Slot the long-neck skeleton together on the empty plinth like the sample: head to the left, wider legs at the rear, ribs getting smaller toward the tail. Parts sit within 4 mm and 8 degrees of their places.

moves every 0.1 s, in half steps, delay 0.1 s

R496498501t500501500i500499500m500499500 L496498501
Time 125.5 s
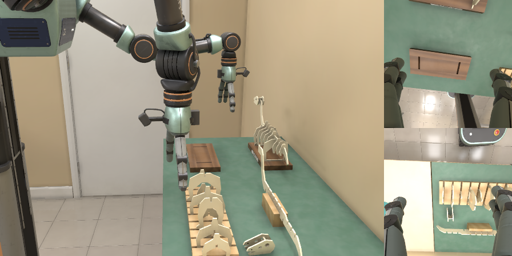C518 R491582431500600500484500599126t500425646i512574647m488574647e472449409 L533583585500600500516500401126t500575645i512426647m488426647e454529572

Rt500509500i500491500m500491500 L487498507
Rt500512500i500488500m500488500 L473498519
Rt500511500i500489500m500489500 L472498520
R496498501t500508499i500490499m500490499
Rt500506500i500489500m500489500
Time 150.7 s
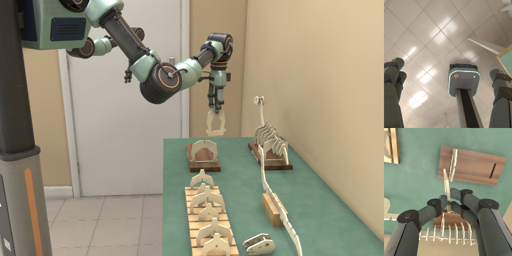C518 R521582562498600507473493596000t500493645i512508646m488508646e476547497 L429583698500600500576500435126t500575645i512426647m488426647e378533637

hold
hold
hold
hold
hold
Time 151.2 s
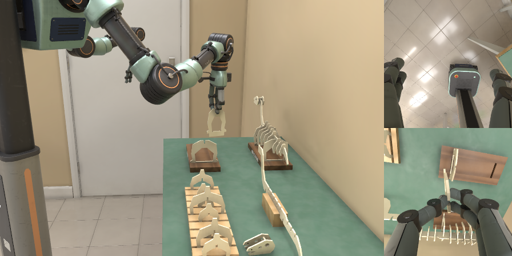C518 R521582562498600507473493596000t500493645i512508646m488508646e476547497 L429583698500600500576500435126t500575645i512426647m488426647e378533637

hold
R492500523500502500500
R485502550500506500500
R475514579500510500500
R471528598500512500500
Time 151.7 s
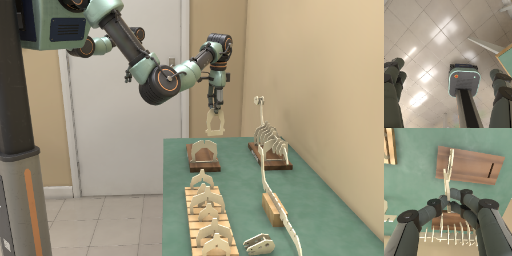C518 R520583567498600507475492596000t500493645i512508646m488508646e474550504 L429582698500600500576500435126t500575645i512426647m488426647e378533637

R468544606501512499500
R468554604501512499500
R468560601501512499500
R471558598500512497500
R473554591501512499500
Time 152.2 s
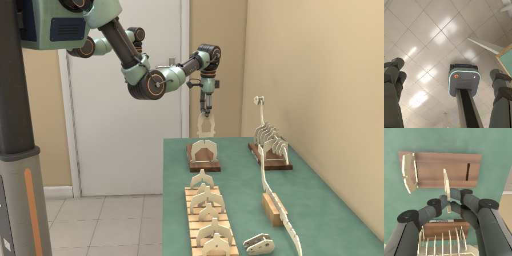C518 R513595594498600508486492599000t500493645i512508646m488508646e461554531 L429582698500600500576500435126t500575645i512426647m488426647e378533637

R477548578501510499500
R486540548
R492532523
R499518504
hold
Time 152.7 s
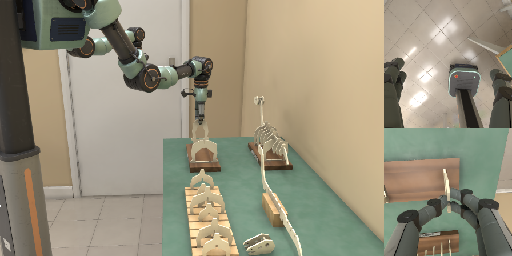C518 R508608611500600507492493599000t500493645i512508646m488508646e456550545 L429583698500600500576500435126t500575645i512426647m488426647e378533637

Rt500519490i500482491
hold
R497498497500502500500
hold
R499500499
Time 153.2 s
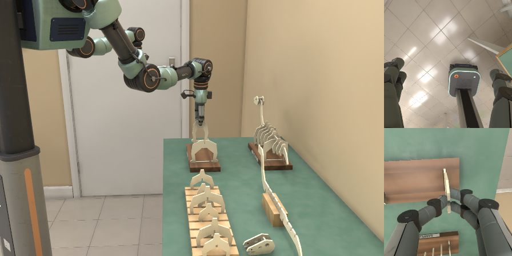C518 R508609611500600508493492599000t500493645i512508646m488508646e456550545 L429582698500600500576500435126t500575645i512426647m488426647e378533637

R499506499503500500500
R499514499
R499524496501500501500
R499524499
R499522499
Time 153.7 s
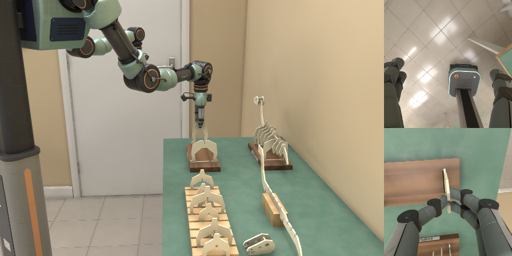C518 R508612611499600509493491599000t500493645i512508646m488508646e456550545 L429582698500600500576500435126t500575645i512426647m488426647e378533637

R497516497
R499510496
hold
hold
R497502497t500515493i500487494m500488495
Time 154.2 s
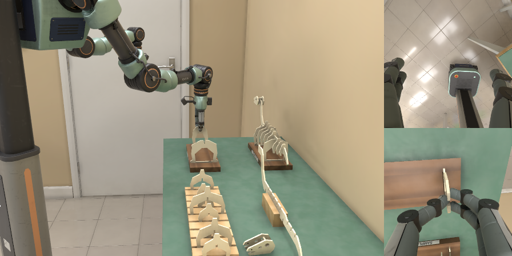C518 R508615611499600509493491599000t500493645i512508646m488508646e457550545 L429582698500600500576500435126t500575645i512426647m488426647e378533637

R497500497t500505498i500495498m500496498
R497498497t500499500i500501500m500501500
R497494497t500498500i500502500m500502500
R497480497t500497500i500503500m500503500
R499464496t500496500i500504500m500504500
R501452490500504500500t500493500i500506500m500506500
R507450476500508500500i500504500m500503500
R518460448500518500500m500502500
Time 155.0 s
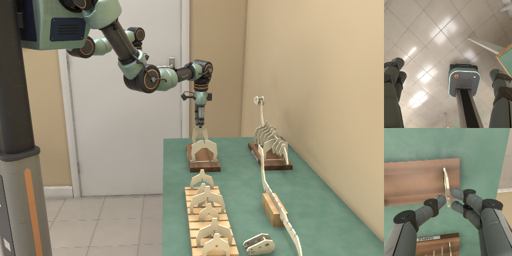C518 R508609610499600509494491599009t500487646i512513647m488513646e456551544 L429582698500600500576500435126t500575645i512426647m488426647e378533637

R529478419500526500500
R537490396500534500500
R543492385501538501500
R543494379501540501500
R541494381500540500500
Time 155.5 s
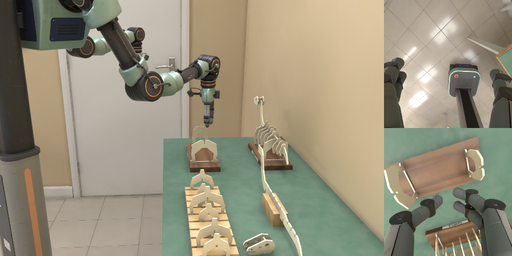C518 R516603589502600509519490598015t500483646i512516647m488515646e461555525 L429582698500600500576500435126t500575645i512426647m488426647e378533637

R541494381500540500500
R543492385501540499500
R544494381501540499500
R543494382500540500500
R540494385500540500500
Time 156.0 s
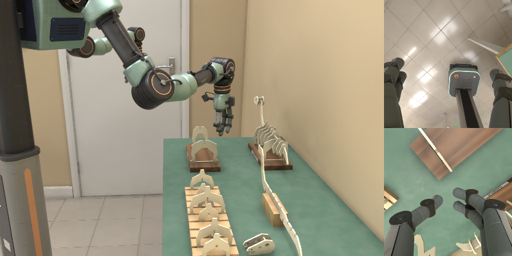C518 R529602558506599509553489584015t500483646i512516647m488515646e471550494 L429582698500600500576500435126t500575645i512426647m488426647e378533637

R540492382500540500500
R540492385501540499500
R543494382501540499500
R543500382500540500500
R541508384500540500500
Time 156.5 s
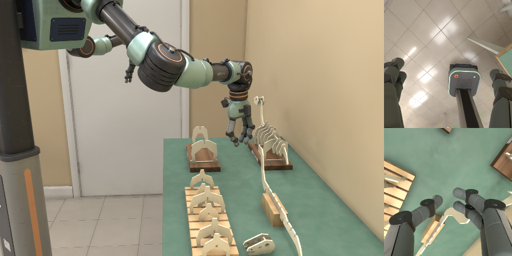C518 R541601527509599507580489559015t500483646i512516647m488515646e480529467 L429582698500600500576500435126t500575645i512426647m488426647e378533637

R539522387499538499500
R537536388499538499500
R536544395501536499500
R534546396501536499500
R532548405499532499500
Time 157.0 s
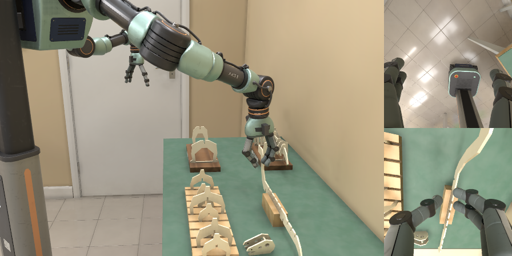C518 R552609497511599504596489527015t500483646i512516647m488515646e482518460 L429582698500600500576500435126t500575645i512426647m488426647e378533637

R526552419499526499500
R517554449499518499500
R505552477
R500542494499502499500
R497528500
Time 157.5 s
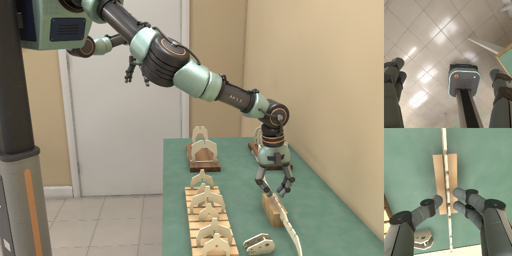C518 R559623479511599501599489506015t500483646i512516647m488515646e481529470 L429582698500600500576500435126t500575645i512426647m488426647e378533637

R496514501
hold
hold
hold
R500496503t500506500i500495500m500495500
